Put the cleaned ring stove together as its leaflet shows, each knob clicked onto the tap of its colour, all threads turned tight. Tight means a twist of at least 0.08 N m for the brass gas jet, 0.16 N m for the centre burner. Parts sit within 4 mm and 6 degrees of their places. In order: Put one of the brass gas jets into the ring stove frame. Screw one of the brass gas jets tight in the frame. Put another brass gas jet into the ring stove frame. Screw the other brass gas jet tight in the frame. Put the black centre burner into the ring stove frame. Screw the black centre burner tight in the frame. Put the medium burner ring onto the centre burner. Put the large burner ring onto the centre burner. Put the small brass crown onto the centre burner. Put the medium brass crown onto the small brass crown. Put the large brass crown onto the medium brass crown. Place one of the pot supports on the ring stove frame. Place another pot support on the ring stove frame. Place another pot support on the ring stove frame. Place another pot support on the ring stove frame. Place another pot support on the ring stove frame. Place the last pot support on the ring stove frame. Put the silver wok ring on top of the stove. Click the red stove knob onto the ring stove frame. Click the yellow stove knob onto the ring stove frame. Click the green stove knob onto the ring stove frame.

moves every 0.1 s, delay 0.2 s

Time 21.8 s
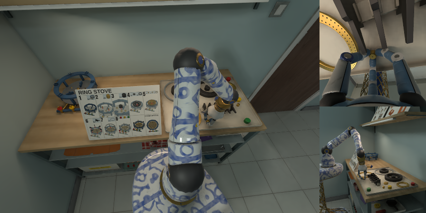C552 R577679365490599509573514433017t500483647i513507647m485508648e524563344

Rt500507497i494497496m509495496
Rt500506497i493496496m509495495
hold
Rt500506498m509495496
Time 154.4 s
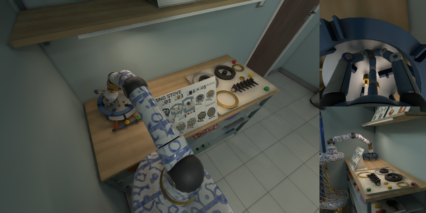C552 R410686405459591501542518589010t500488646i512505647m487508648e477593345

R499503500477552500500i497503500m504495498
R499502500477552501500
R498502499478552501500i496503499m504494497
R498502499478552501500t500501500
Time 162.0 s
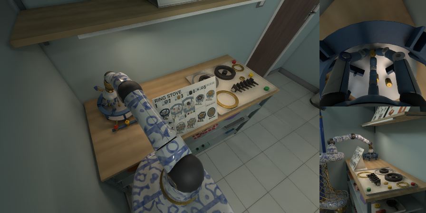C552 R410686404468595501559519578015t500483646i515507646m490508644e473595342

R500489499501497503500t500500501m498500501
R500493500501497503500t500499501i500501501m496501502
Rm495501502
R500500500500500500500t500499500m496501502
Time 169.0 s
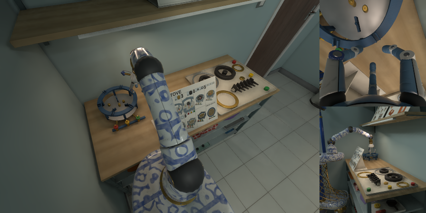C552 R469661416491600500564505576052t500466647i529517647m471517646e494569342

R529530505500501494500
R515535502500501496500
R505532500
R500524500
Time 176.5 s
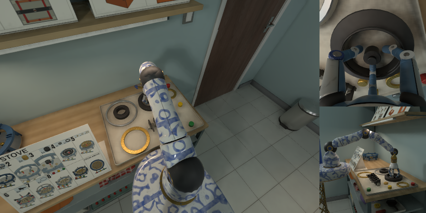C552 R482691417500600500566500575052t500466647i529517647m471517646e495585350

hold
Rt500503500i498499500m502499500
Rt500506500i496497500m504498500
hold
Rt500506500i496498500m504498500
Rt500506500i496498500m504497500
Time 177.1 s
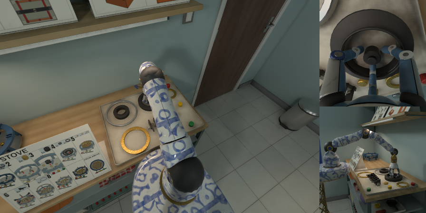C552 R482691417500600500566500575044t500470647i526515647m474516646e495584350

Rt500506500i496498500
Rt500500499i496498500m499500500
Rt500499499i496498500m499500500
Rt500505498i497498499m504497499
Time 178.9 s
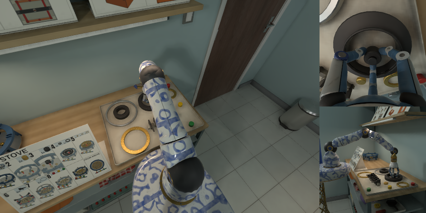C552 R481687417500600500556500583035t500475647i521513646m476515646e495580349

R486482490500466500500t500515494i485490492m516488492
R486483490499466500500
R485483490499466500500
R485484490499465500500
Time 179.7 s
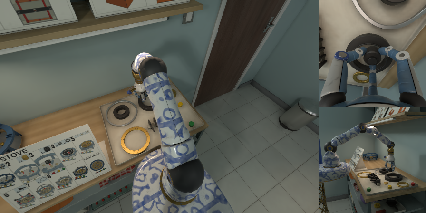C552 R469674408500600501462499592035t500475647i521512646m476514646e496569343

R485483490499466500500
R485484489499466500500
R486484490500466500500
R488486491500471500500
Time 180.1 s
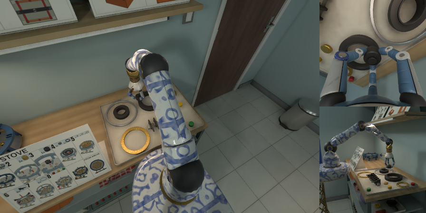C552 R463668404500600500423500564035t500475647i521512646m476514646e497565341

R490489493500478500500
R495493496499487500500i486490493m515487492
R498497499
R500499500
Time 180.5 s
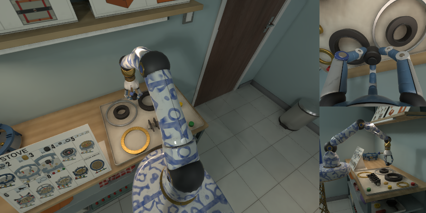C552 R458663401500600501405500530035t500475647i521512646m476514646e498563340

hold
hold
hold
B500503500
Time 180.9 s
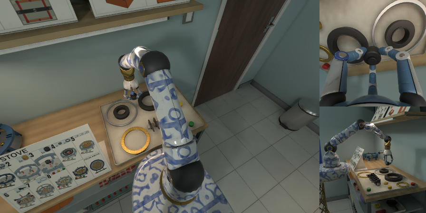C552 R458662401501600500404501528035t500475647i521512646m476514646e498564340

B500508500
B500513500
B500517500
B500520500
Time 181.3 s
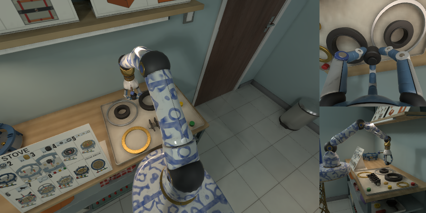C552 R458662401500600500404500528035t500475647i521512646m476514646e498564340

B500524500
B500529500
B501533500
B501536500
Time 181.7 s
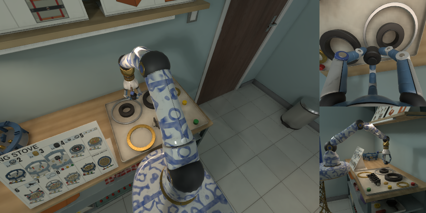C552 R458662401500600500404500528035t500475647i521512646m476513646e498564340

B500539500
B500543499
B500546499
B500549500
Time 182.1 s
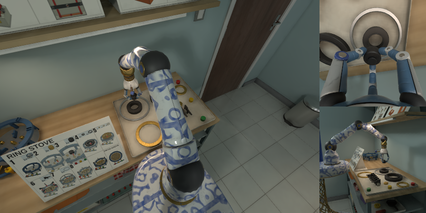C552 R458662401500600500404500528035t500475647i521512646m476513646e498564340

B500551500
Ri487489493 B501555500
B501556500
B501558500
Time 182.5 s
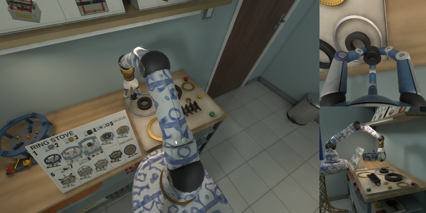C552 R458662401500600500404501528035t500475647i521512646m476513646e498564340

B500559500
B500561500
B500562500
B501562499
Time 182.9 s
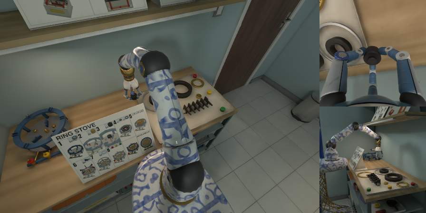C552 R458662401501600500404501528035t500475647i521512646m476513646e498564340

B501562499
B500562500
B500563500
B501562500
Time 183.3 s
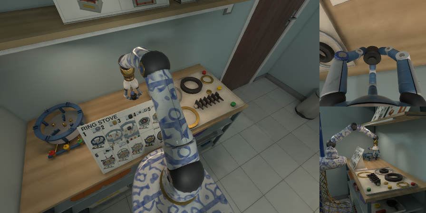C552 R458663401501600500404501528035t500475647i521512646m476513646e498564340

B501561500
B500560500
B500558500
B500556500
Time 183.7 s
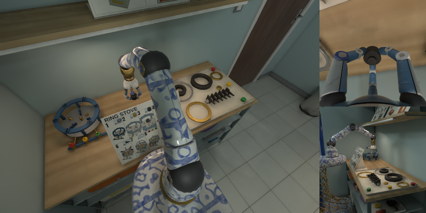C552 R458663401501600500404501528035t500475647i521512646m476513646e498564340

B501554499
B501552499
B500550500
B500547500
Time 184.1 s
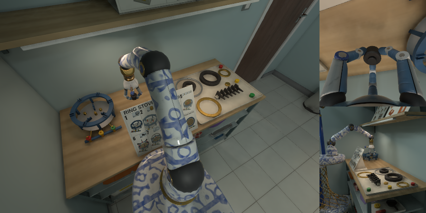C552 R458662401501600500404501528035t500475647i521512646m476513646e498564340

B500543500
B500540500
B500537500
B501534500
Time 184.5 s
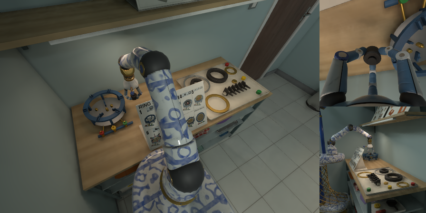C552 R458663401501600500404501528035t500475647i521512646m476513646e498564340

B501530500
B500526500
B500522500
B500518500
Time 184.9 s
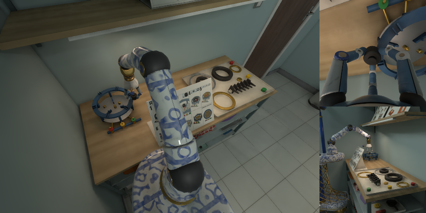C552 R458663401501600500404501528035t500475647i521512646m476513646e498564340

B500513500
B500509500
hold
hold
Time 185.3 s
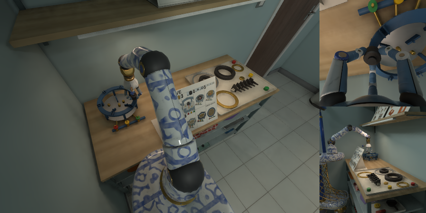C552 R458662401501600500404501528035t500475647i521512646m476513646e498564340

hold
hold
Ri487489493m514487492
hold
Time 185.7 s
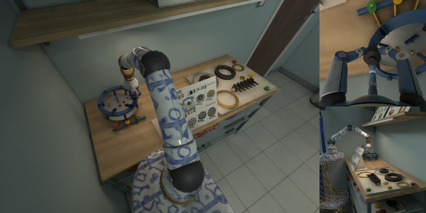C552 R458662401501600500404501528035t500475647i521512646m476513646e498564340

hold
R494501501500486500500
R487503501500473500500
R484504502500466500500
R483504502500465501500
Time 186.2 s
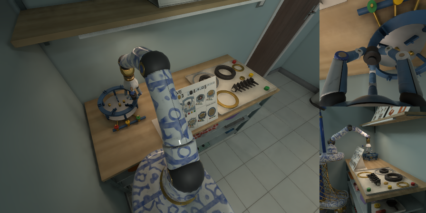C552 R457663401501600500401501516035t500475647i521511646m476513646e497565341

R484503502500465501500
R484504502500465500500
R484504502500466500500
R484504502500466501500
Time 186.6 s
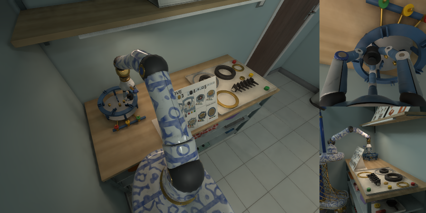C552 R450665402500600500406500467035t500475647i521511646m476513646e496571344

R484504502500466501500
R484504501500465501500
R483504501500466500500
R484504502500466500500
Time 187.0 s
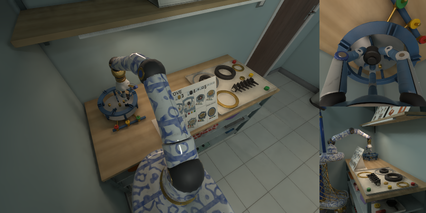C552 R443667403501600500433500426035t500475647i521511646m476513646e494577347

R484504502500466501500
R485505502500465501500
R485505502501465501500
R485506502501466501500
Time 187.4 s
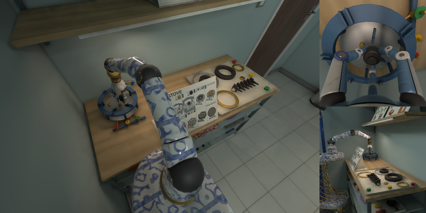C552 R437669404500600500476500403035t500475647i521511646m476513646e490584348

R485507502500466501500
R487508502500468500500
R491510500501478500500
R496511500501489500500
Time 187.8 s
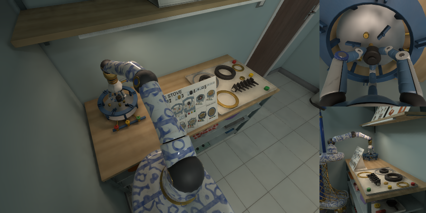C552 R431672404500600500525500403035t500475647i521511646m476513646e486591349

R500507500m513487493
hold
hold
hold
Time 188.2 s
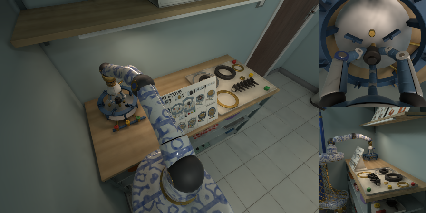C552 R429676404500600500540500408035t500475647i521511646m476513646e485594349

R500499500
hold
hold
R502499499
R503500498500499501500
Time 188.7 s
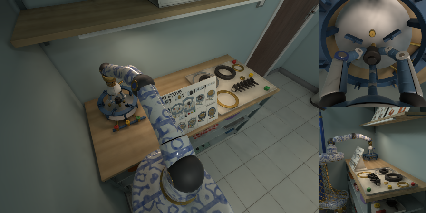C552 R429676405500600501539500408035t500475647i521511646m476513646e485594349

R503501499
R501502500
R499504499
R499504499
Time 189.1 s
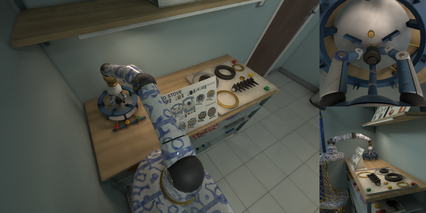C552 R430677404499600501540501408035t500475647i521511646m476513646e487593350

R500504499
R501504500
R501504500
R500504500
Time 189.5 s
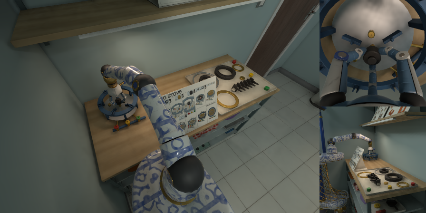C552 R430679404499600501540501408035t500475647i521511646m476513646e486594350

R500504500
R500504500
R500504500
R500499500
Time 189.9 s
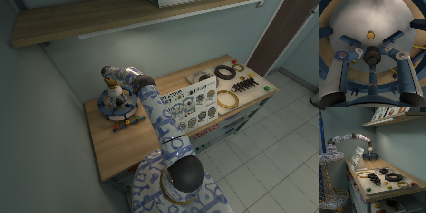C552 R429681404499600501540501408035t500475647i521512646m476513646e486595350

hold
hold
hold
hold
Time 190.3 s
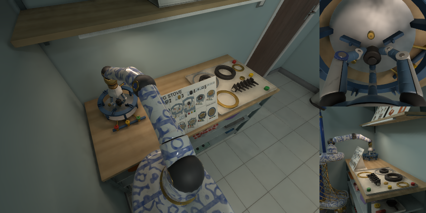C552 R430681404499600501540501408035t500475647i521511646m476513646e486595350

hold
Rt500521490i482485489m519483489
Rt500522490i481485488m521483488
R501498500500511500500i480484488
R501498500500533500500t500521490
R501499500500550500500
R501498500500557500500
R501498501499558500500
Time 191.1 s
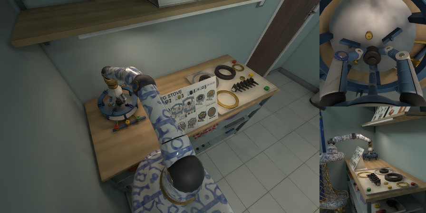C552 R430681404499600501512501401034t500475647i521511646m476513646e485593349

R501499501499558499500
R501499501500558499500
R501499501500558499500
R502499502500558500500
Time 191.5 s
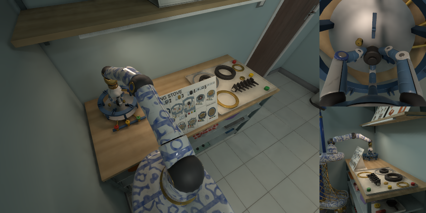C552 R429681404500600500435500424034t500476646i521511646m477513646e482593347

R502499502500558500500
R502499501501558499500
R502499501500558499500
R502499501500558500500i479485488m519481488
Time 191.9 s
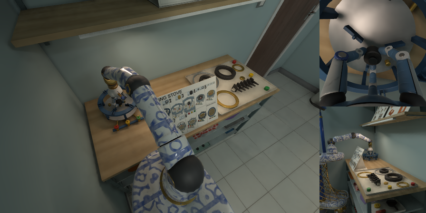C552 R429681404499600500400499497034t500476646i522511646m478514646e480591346

R502499501500558500500
R502499501500558499500
R502499501500558499500
R501499500500558499500
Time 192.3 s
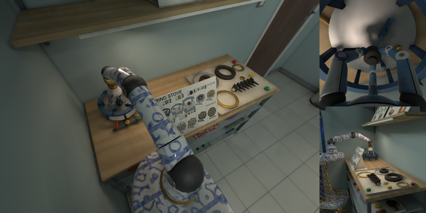C552 R429681404499600500430499572034t500476646i522511646m478514646e477591343

R502499500500558500500
R502499500500558500500
R501499500500558499500i478487487m518480488
R501499500500558499500
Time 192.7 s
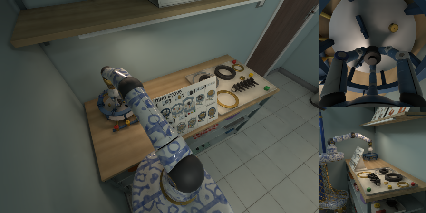C552 R429681404499600500506500600034t500475647i522510646m478513646e474591341

R501499500500558500500
R501499499500558500500
R501499499500558500500
R500499500500558500500
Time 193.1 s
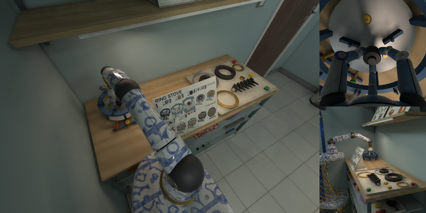C552 R428681404499600500578500563034t500475647i521511646m477512646e471592339

R500499500500558500500
R499499500500558500500i480486488m520482488
R499499500500558500500
R499499500500556500500
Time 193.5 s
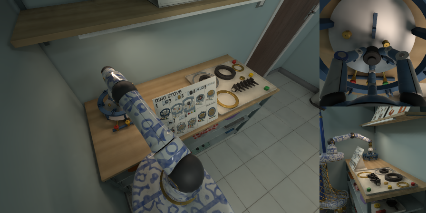C552 R429682404499600500599501484034t500475647i520512645m476512646e468593338

R499499500500554500500
R499499501500543500500
R498498501501524500500
hold
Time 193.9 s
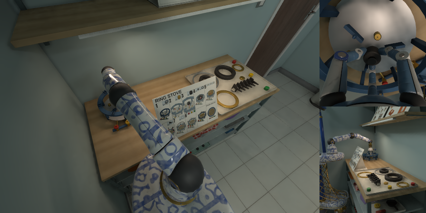C552 R429682404499600500559500419034t500475646i520512645m476512646e465594336

hold
hold
R500499500500500500500
hold
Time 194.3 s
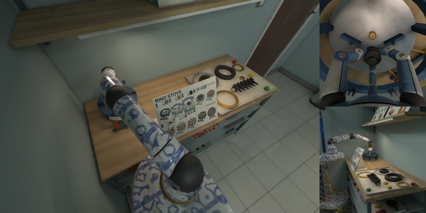C552 R429682404499600500548501412034t500476646i520512646m476513646e463595334

Rt500521491i481484489m521482488
hold
R500499500500500500500
hold
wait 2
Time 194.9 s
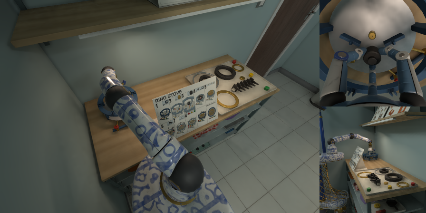C552 R429682404499600500547500412034t500475647i521511646m476512646e463595334

R499500501500498500500t500516494i485488492m516487492
R498499502500495500500t500506498i495496498m506495498
R498499502500492500500t500499500i501500500m499500500
R499500501500486500500t500498500i501500500m499500500
R500500500500469500500t500497500i501499500m499499500
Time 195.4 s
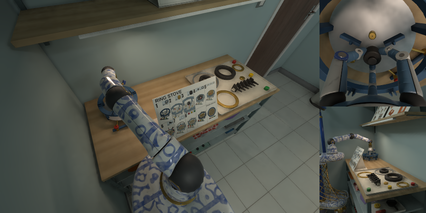C552 R429682404500600500551500414036t500475647i521513646m476514647e464595335

R500500500500451500500t500497500i501499500m498500500
R501500500500442500500t500495500i503501500m497502500
R501500500500440500500t500496500i504502500m497503500
R501500500500440500500
